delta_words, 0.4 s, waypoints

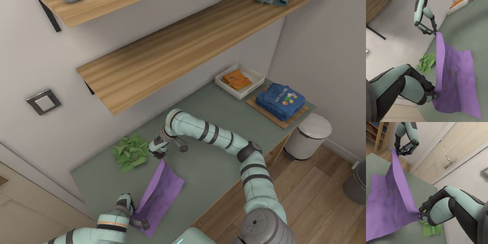R -142 724 407, 1 100 0, -99 1 -16, 0, tips 12 29 104, 19 39 104, 3 38 104. L -229 742 213, 0 100 0, 25 0 -97, 0, tips 12 -25 104, 18 -37 104, 4 -38 105. Base. Camera 1720, -5 78 62, 100 7 0

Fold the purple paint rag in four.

R left 23 down 22 away 13 tipaway 0 open 1t501509497i498493497m500499499 L left 26 down 25 away 14t502488497i499504498m499502498
